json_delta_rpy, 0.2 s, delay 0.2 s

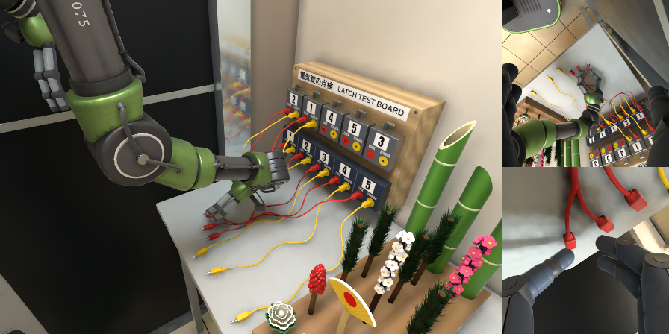R 318 -333 816, -7 74 -67, -93 20 32, 22, tips 0 -20 145, 12 19 147, -12 19 147. L 310 -92 1183, 8 -21 -97, 96 -26 13, 126, tips 0 75 145, 12 -74 147, -12 -74 147. Base. Camera -282 -404 1370, 83 -4 -56, -5 -100 0

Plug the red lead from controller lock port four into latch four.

{"right": {"position": {"x": 3.2, "y": 2.6, "z": -4.7}, "rotation": {"roll": 0.2, "pitch": 0.1, "yaw": -7.2}, "grip": 0.13, "thumb": {"thumb_x": 0.0, "thumb_y": 2.6, "thumb_z": -1.0}, "index": {"index_x": 0.0, "index_y": -2.3, "index_z": -0.7}, "middle": {"middle_x": 0.0, "middle_y": -3.1, "middle_z": -0.5}}, "left": {"position": {"x": -0.2, "y": 0.4, "z": 0.1}}}
